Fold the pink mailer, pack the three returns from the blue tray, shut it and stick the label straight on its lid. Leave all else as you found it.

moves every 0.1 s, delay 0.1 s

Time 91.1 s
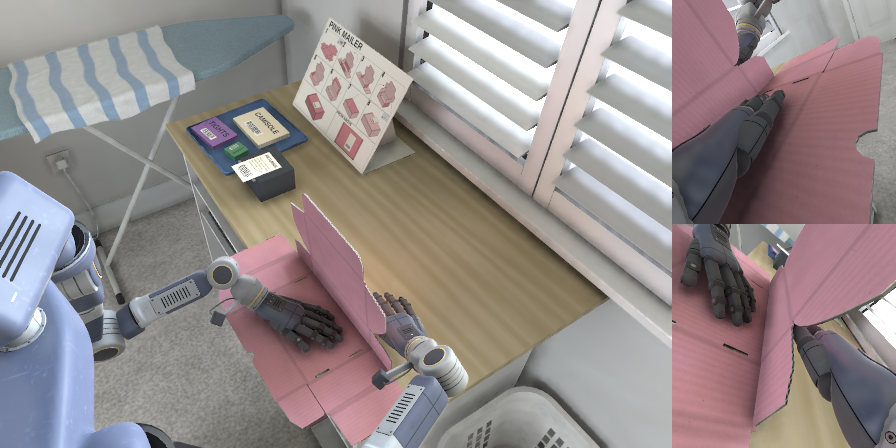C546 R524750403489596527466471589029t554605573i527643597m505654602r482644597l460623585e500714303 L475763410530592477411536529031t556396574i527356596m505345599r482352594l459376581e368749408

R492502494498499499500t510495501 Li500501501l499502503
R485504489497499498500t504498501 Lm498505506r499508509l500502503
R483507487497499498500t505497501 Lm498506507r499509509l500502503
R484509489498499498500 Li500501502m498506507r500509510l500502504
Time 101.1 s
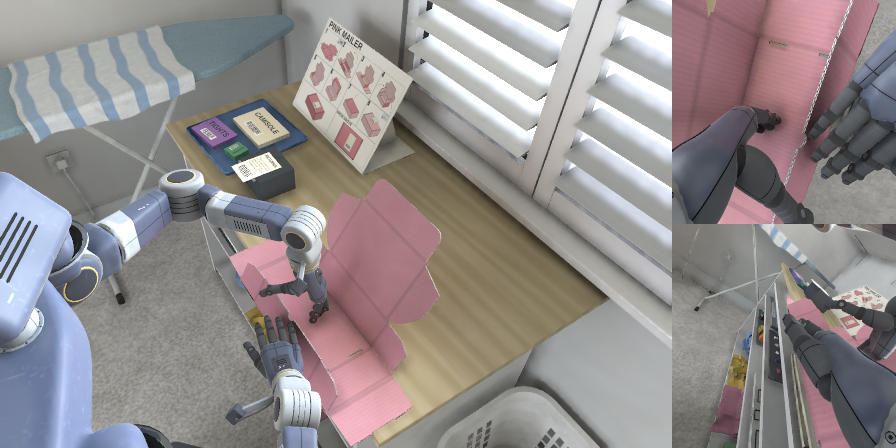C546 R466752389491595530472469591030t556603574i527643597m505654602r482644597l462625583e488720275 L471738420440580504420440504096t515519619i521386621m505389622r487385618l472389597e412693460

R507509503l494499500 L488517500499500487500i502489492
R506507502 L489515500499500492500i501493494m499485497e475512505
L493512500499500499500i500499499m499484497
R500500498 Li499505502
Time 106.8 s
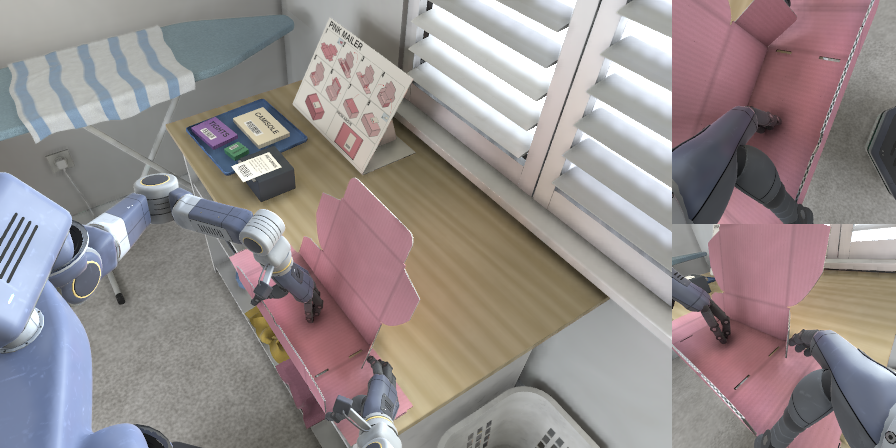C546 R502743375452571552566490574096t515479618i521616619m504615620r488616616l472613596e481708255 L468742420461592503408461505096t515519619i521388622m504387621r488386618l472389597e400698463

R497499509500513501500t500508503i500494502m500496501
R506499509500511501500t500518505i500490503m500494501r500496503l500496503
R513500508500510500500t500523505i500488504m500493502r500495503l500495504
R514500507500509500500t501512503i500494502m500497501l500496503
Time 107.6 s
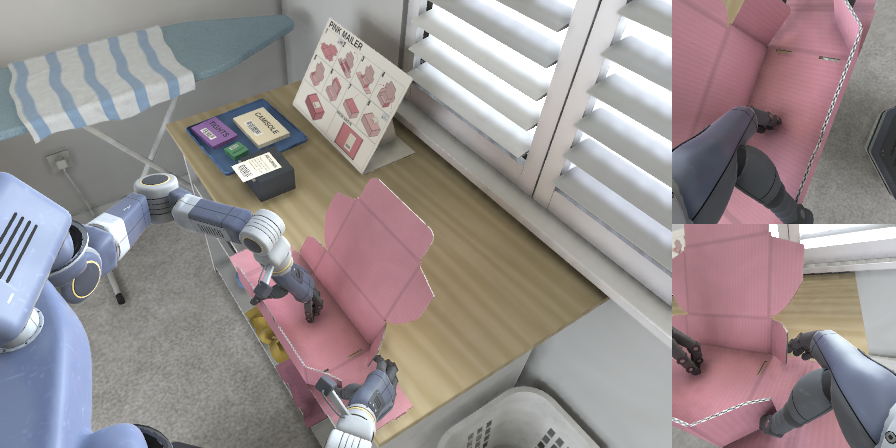C546 R506741380467568565585491553085t515502625i521600625m504605624r488606621l472604602e481712258 L468742420461592503408461505096t515519619i521388622m504387621r488386618l472389597e401698463

R497501502503500502500t500507502i500494502m500495501r500495500l501497502e499499498
R496501504502500502500t500503500i500496501m500492500r500495500l501496502 Lm499479494
R495501507502499501500t501497500m500495500r500492500l500493503
R493501510t501493499i501499499m500498500
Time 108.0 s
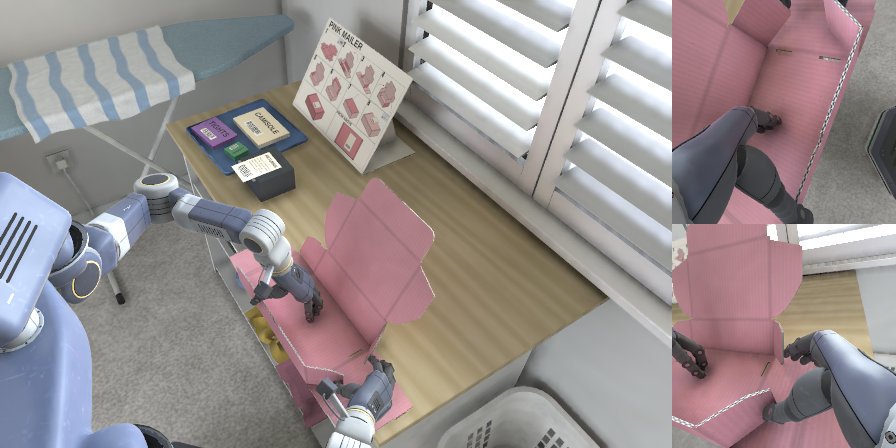C546 R505741381465565568585491552071t514509627i520595627m504596625r488598622l472599605e480713258 L468742420461592503408461505096t515519619i521388622m504388621r488386618l472389597e401698463

R492501513500500501500t501495499i501499499r500495500l500496502
R491500516m500499500
R488500520t501501500i500499500r500503500l500501500
R485501525t501504500i500498500m500498500l500503499 Lm500479493
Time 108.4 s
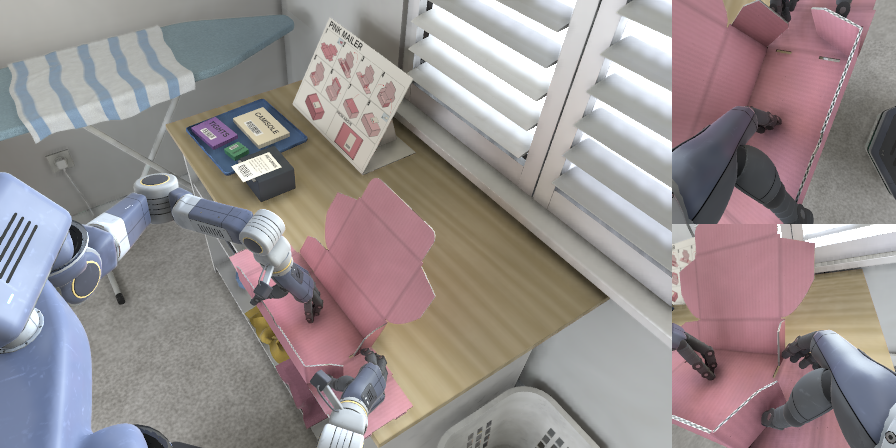C546 R501741387464564568585491553076t514503625i521593626m504595625r488592622l472594608e480720264 L468742420461592503408461505096t515519619i521388622m504387621r488386618l472389597e401698463

R483501528t502505500i500497500
R482501529l500502499
R482501529t502499500i500501500r500501500 Lt500500501
Rt501496500m500501500
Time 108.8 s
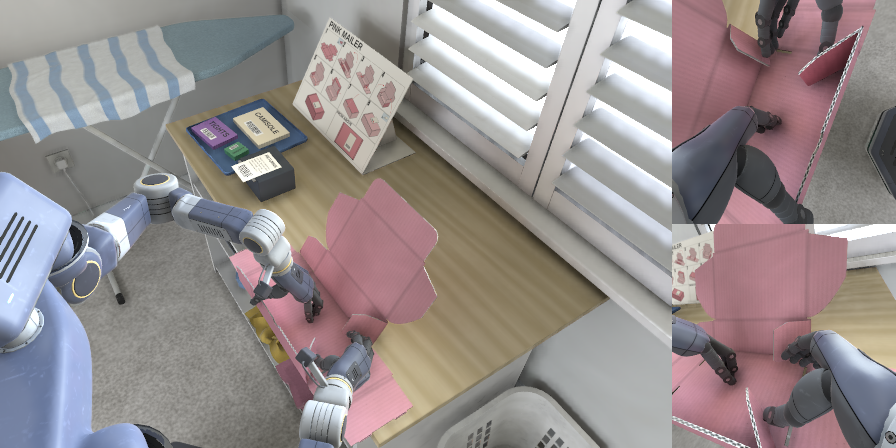C546 R493741399464564568584491553068t514509625i521590626m504594625r488596622l472597606e478730276 L468742420461592503408461505096t515520619i521388622m504387621r488386618l472389597e401698463

R506500491t501493500i500504500m500502500r500501500l500501499e502493489
R518499474t500488499i500507500m500506500r500503500l500503499e505479471
R521499469t500488499i500507500r500504500 Lm499480494
R521497468t500487498i500506500m500506500r500506500l500503499 Lt499497500
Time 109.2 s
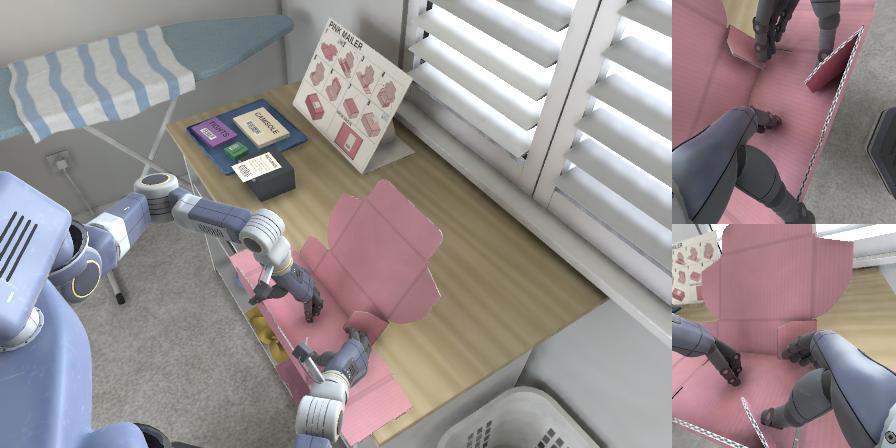C546 R496741394465564568585491552083t515500625i521597626m504598625r488598622l472599605e479724268 L468742420460592503408460505096t516522619i521388622m504387621r488386618l472389597e401698463

R522496466t500491498i500505499r500504500l500502499
R519497473t500497499i500503499 Lt499497500
R510499487500500500500t500501500i500501500
hold
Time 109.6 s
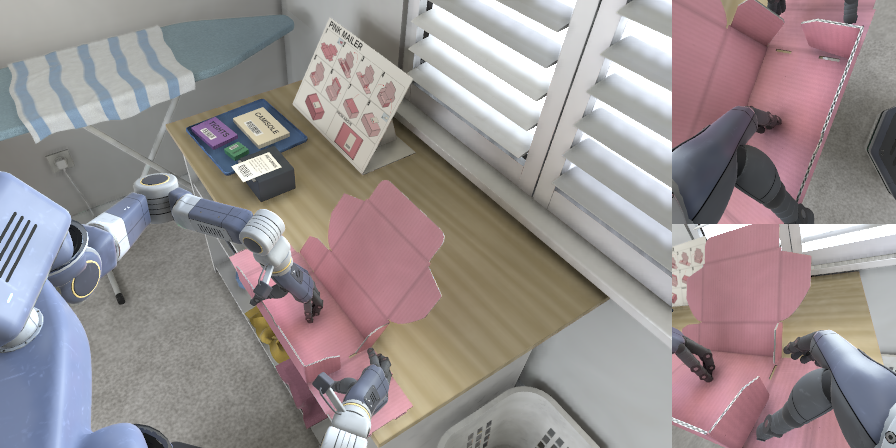C546 R504739382465564568585491552096t515490623i521603625m504602625r488603622l472601604e480712257 L468742420461592503408461505096t516519619i521388622m504387621r488386618l472389597e400698463

hold
hold
R501500501 Lm500481495
hold
Re491515503 Lt498500500
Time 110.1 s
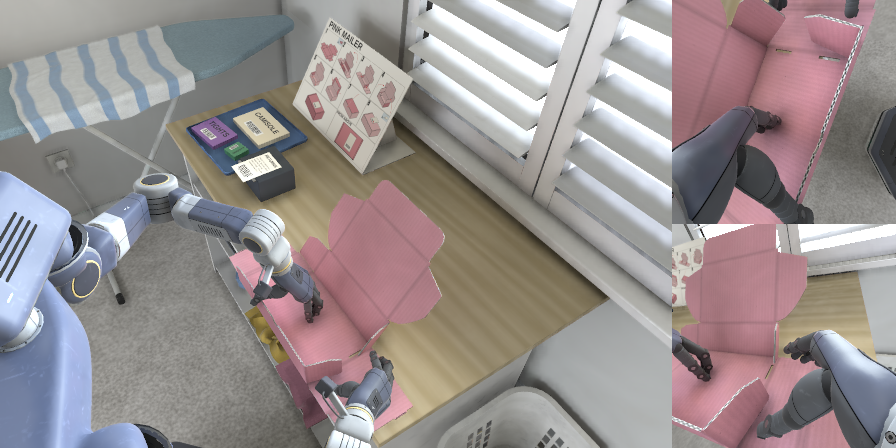C546 R504739382465564568585491553096t515491624i521603625m504602625r488603622l472601604e480712257 L468742420461592503408461505096t516518619i521388622m504387621r488386618l472389597e400698463

Re482528507 Lt498501500
Re480530510
Re480528512
R500501501e480527514
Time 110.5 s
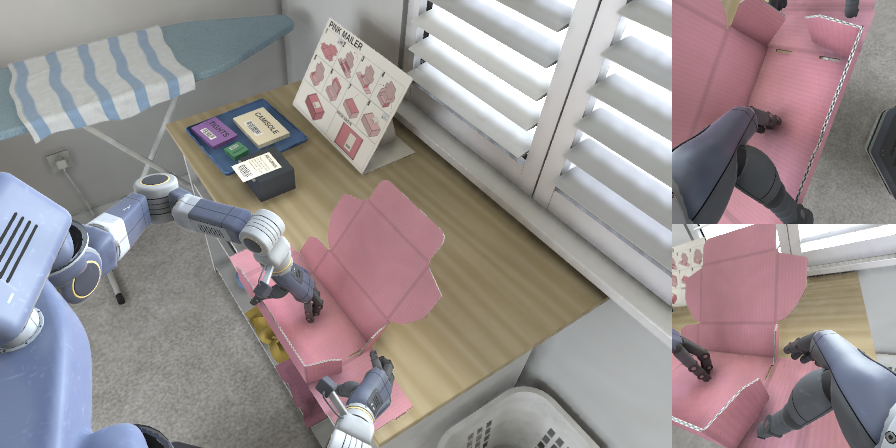C546 R505739382465564568585491552096t515491624i521603625m504602625r488603622l472601604e472725262 L468742420461592503408461505096t515520619i521388622m504387621r488386618l472389597e401698463

Re482523514 Lm499481495
hold
hold
hold
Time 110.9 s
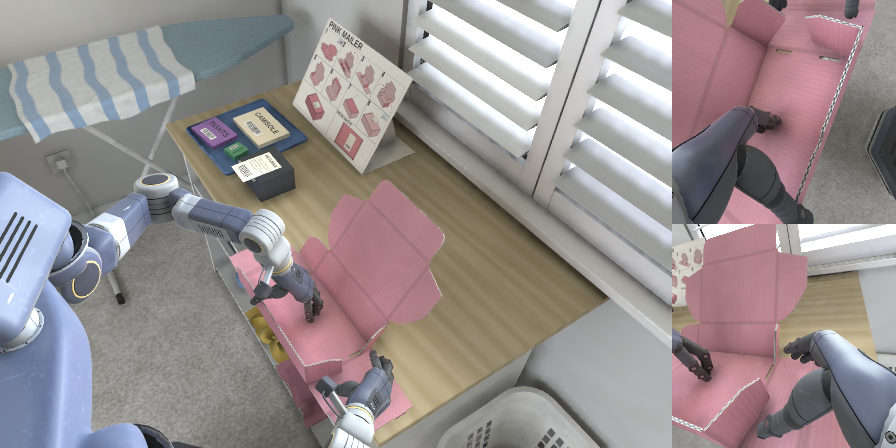C546 R504739382465564568585491552096t515491624i521603625m504602625r488603622l472601604e467731265 L468742420461592503408461505096t515520619i521388622m504387621r488386618l472389597e401698463

Re492509506
Re482520516 Lt500499501
Re478524523
Re477523526
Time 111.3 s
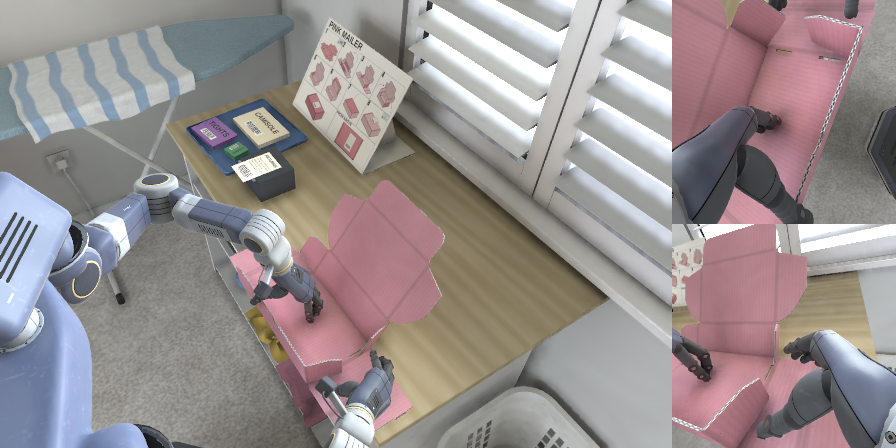C546 R505739382465564568585491552096t515491624i521603625m504602625r488603622l472601604e461738271 L468742420461592503408461505096t515520619i521388622m504387621r488386618l472389597e401698463

Re478521527 Lt500498500
Re480518527
Re482515526
Re484511525 Lt499499500
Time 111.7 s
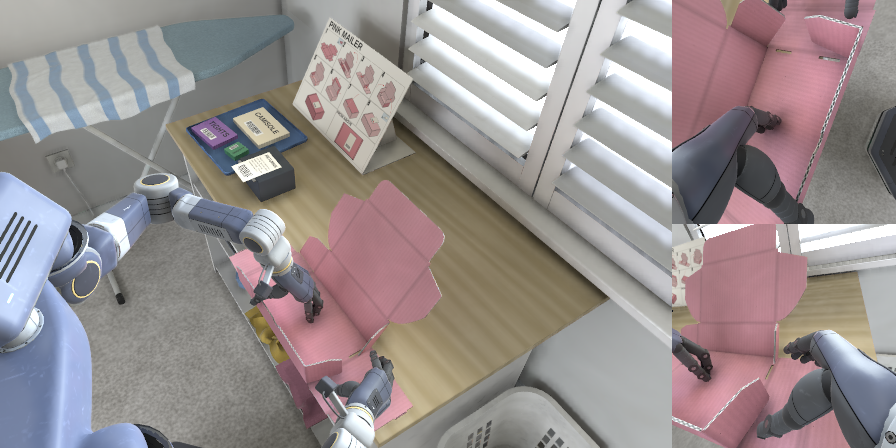C546 R504739382465564568585491552096t515491624i521603625m504602625r488603622l472601604e452746283 L468742420461592503408461505096t515519619i521388621m504387621r488386618l472389597e401698463

Re486509523
Re488507521 Lt499500500m500481495
Re490505519
Re492504516
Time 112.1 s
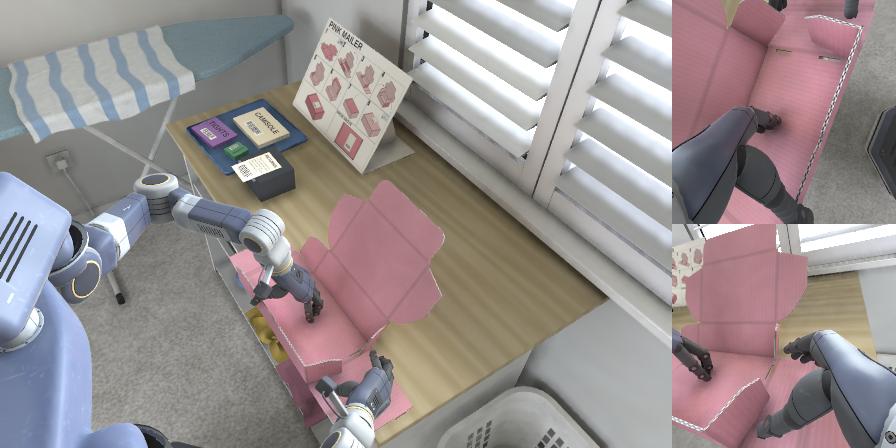C546 R504739382465564568585491552096t515491624i521603625m504602625r488603622l472601604e447749293 L468742420461592503408461505096t515519619i521388621m504387621r488386618l472389597e401698463

R500500497501500500500t500507501i500497500m500496500r500496500l501497502e489504514
R499501477503502501500t500514501i500489500m500488500r500489500l501490504e473504516 Lt499500500
R498502456506504503500t500513500i500488500m500488500r500489500
R497503447507505503500t500510500i500490500m500488500r500489500l500494503
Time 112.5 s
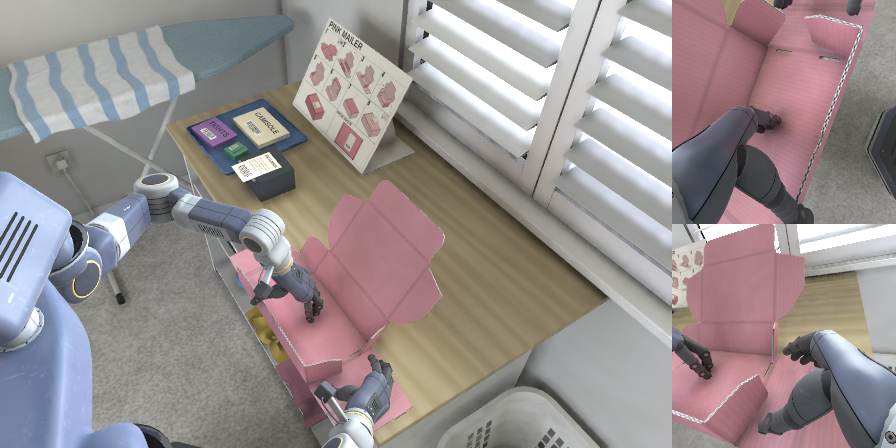C546 R504740375465561571586490550078t515501625i521594626m504594625r488595622l473594607e435751301 L468742420461592503408461505096t515519619i521388621m504387621r488386618l472389597e401698463

R497504447508505503500t500504500i500498500m500498500r500493500l500496502 Lm499481495
R498506448510506504500t501519499i500489500m500493500r500495500l500496501
R498508450511507505500t500501500i500501500m500499500
R498514462511507505500t500514498i500493499m500494499
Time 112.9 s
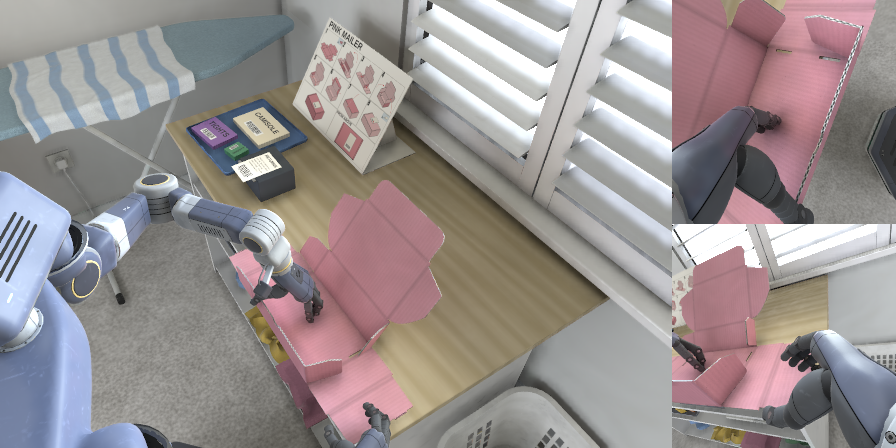C546 R502741352470549582591489540054t516516625i521584626m504585625r488586622l473588609e424750312 L468742420461592503408461505096t515519619i521388621m504387621r488386618l472389597e401698463

R499523477510507505500t499493500i500501500m499500500
R501537489506504503500m500501500
R500546499
R490534518t500496500
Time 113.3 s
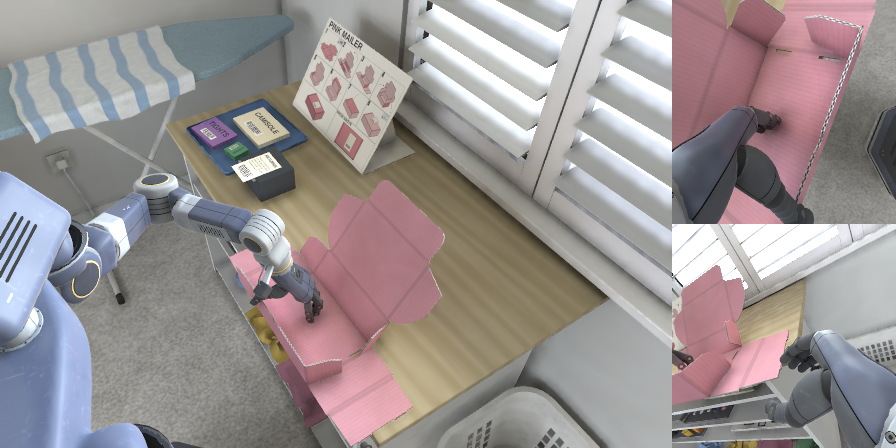C546 R502754343475537589594489531058t515511624i521584626m504585625r488586622l473588609e420748318 L468742420461592503408461505096t515519619i521388621m504387621r488386618l472389597e401698463

R481513533e477489525 Lt498500500
R482488531
R488471521499499499500t501500500i500501500r500499500l500499500 Lt499500500
R495472511500495495500t501505500i500499500m500499500
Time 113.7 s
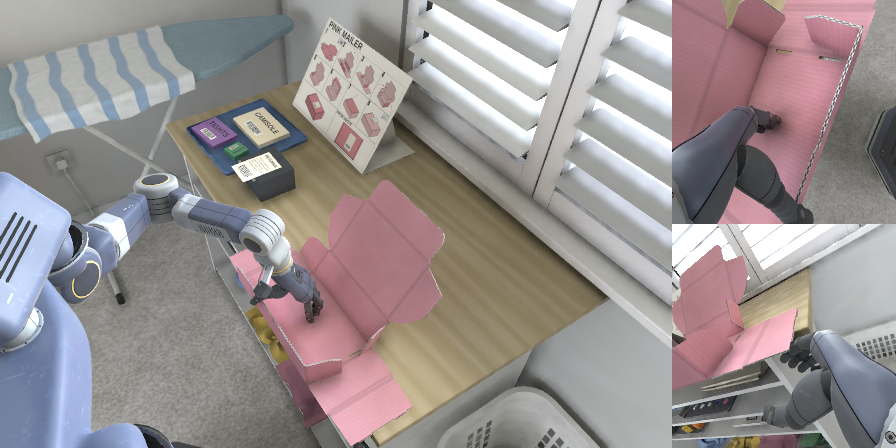C546 R495755354475537589594489532061t515509624i520585626m504585625r488586622l473588609e412744326 L468742420461592503408461505096t515520619i521388621m504387621r488386618l472389597e401698463

R501480504500491490500t501510500i500496500m500497500r500498500l500498500
R504485502500488488500t501516498i500492499m500495499l500499500
R504487503501487487500t500515498i500492499m500494499r500498500l500498500
R505489504501487486500t499493500i501502500m500500501l500499500
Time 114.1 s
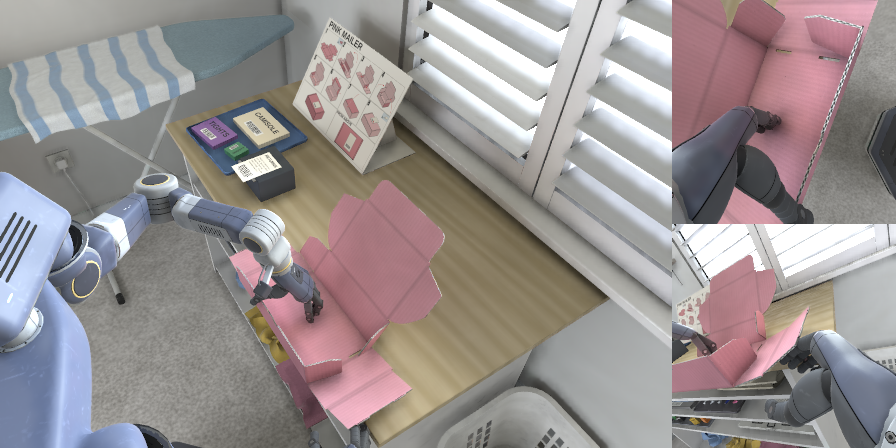C546 R494746356468542585586475545043t516522624i520578625m504581625r488584622l473585609e418748318 L468742420461592503408461505096t515520619i521388621m504387621r488386618l472389597e401698463

R505491505500488486500t499488501m500501501r500498500l500498500
R506492506500488486500l500499500
R507491508500487487500t500497500m500499500r500498500l500498500
R508491510500487487500i501502500l500499500 Lt498498501m500482495
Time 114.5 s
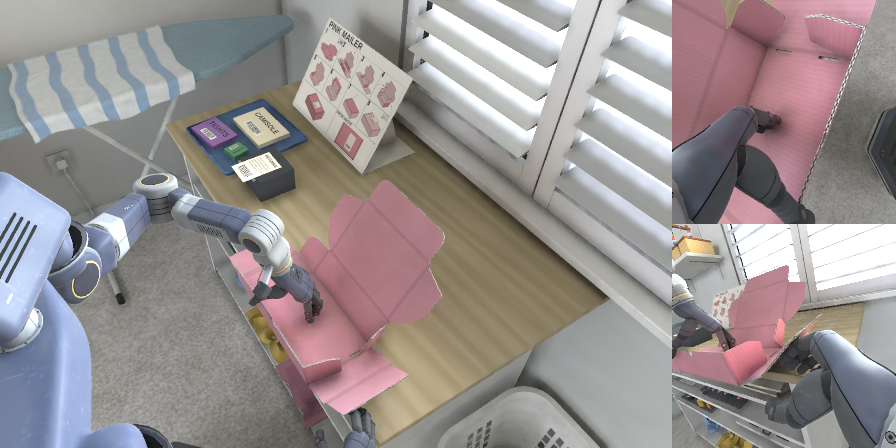C546 R496742358462550578568458560052t515513624i521580626m504581625r488582622l473583609e429751307 L467742419461592503408461504096t516521618i521388621m504386621r488386618l472389597e400698463

R507492510500488486500t500501500i501501500r500498500l500498500 Lt498498501
R506492510501488486500t500505500i500497500m500499500l500499500
R506492511501488487500t501511499i500494499m500497499r500497500l500498500 Lt498497501
R506492512500488487500t501519497i499491499m500495499 Lm500482495
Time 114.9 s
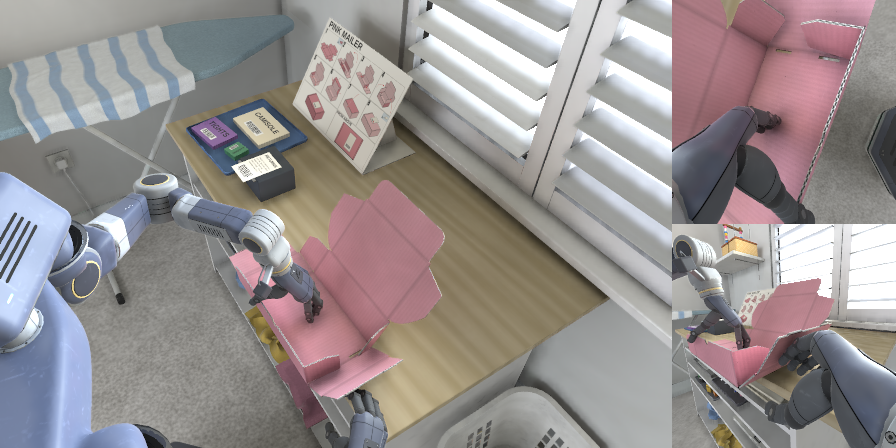C546 R499738362459558570545446571047t515516624i521577625m504580625r488580622l473581609e442750297 L468742420461592503408461504096t516521619i521388621m504387621r488386618l472389597e400698463

R505491513500488486500t501517497i500491499m500494499r500497500l500498500
R505491514500488486500t499493502i500504501m500499501e533491485 Lt499497501
R504492515500488486500t499488503m500500501r500498500l500498500e534489487
R503493515500488486500i500509501l500498500 Lt499497501
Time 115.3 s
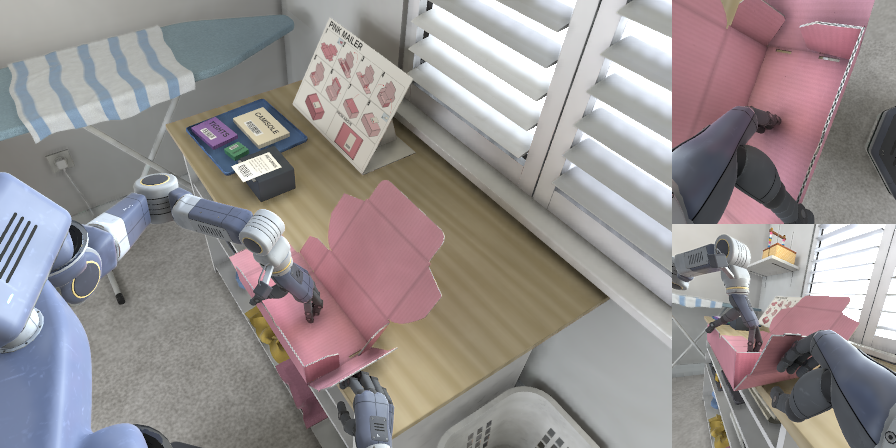C546 R501735367460567562518439578033t515526624i521571625m504575625r488577622l472579609e456746290 L468741420461592503408461504096t515520619i521388621m504387621r488386618l472389597e401698463

R503493515500488487500t500498500i500504501m500498500r500497500l500497500 Lm500482495
R502492518500487487500
R500492520500487486500t500502500i500498500m500497500r500497500l500497500
R498493521500488486500t500506499i500497499m500499499
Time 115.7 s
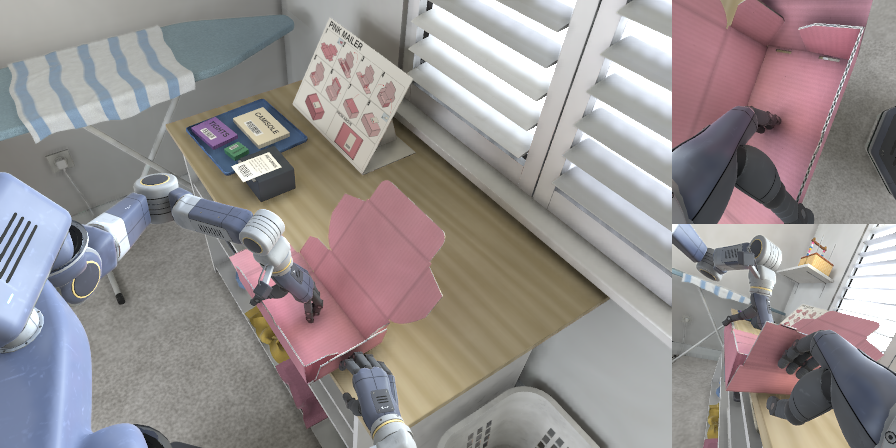C546 R502731374463576554489439578039t515520624i521575626m504574625r488574622l472576609e471740290 L468741420461592503408461504096t515519619i521388621m504387621r488386618l472389597e401698463

R497494522500488487500t501513498i500493499m500498500r500498500l500497500
R494494525501488487500t502519495i500490498m500497499
R491496526501489487500t501517495i500491498m500496499r500497500l500497500
R491502521500493492500t501512496i500492498m500496499
